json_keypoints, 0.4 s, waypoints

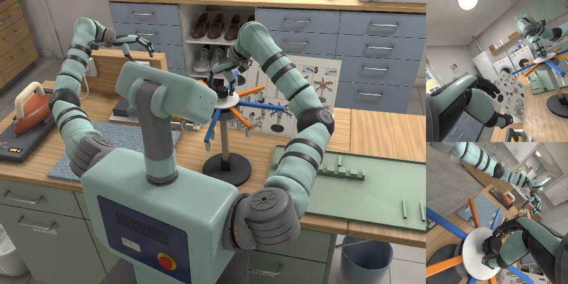R 452 89 1211, -2 -2 -100, -8 100 -2, 43, tips 12 12 105, 21 68 105, 5 67 106. L 516 427 1215, 4 -54 -84, -64 64 -43, 48, tips 13 -9 104, 18 -70 105, 3 -70 105. Base. Camera -454 -434 1879, 65 41 -64, 48 -87 -7
{"right": {"points": [453.7, 90.8, 1330.9, 454.0, 57.3, 1211.5, 449.1, 120.0, 1210.4], "thumb": [12.3, 11.7, 104.5], "index": [20.6, 67.5, 105.4], "middle": [5.1, 67.0, 105.6]}, "left": {"points": [511.7, 491.9, 1316.2, 494.4, 448.8, 1200.4, 537.7, 405.8, 1229.8], "thumb": [12.7, -9.4, 104.3], "index": [17.8, -69.7, 105.2], "middle": [3.4, -69.8, 105.3]}, "base": [0.0, 0.0, 0.000]}

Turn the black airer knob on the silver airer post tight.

{"right": {"points": [452.0, 92.4, 1330.4, 473.5, 67.1, 1210.9, 430.5, 112.9, 1209.9], "thumb": [12.5, 11.5, 104.5], "index": [20.6, 67.7, 105.4], "middle": [5.1, 66.3, 105.6]}, "left": {"points": [511.7, 492.7, 1315.7, 494.4, 449.6, 1200.0, 537.7, 406.5, 1229.4], "thumb": [12.9, -9.1, 104.4], "index": [17.7, -69.8, 105.1], "middle": [3.4, -70.0, 105.8]}}
